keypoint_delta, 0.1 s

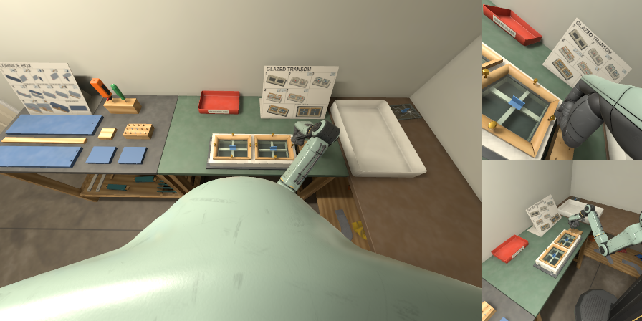R 283 686 480, 0 100 0, 0 0 100, 0, tips 27 52 97, 23 57 149, 8 53 90, -13 49 80. Base. Head 0 62. Camera 814, 0 88 47, 100 0 0

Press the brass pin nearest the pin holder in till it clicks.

R499508500t500500500i500501501m500500501r500500500 B500500500
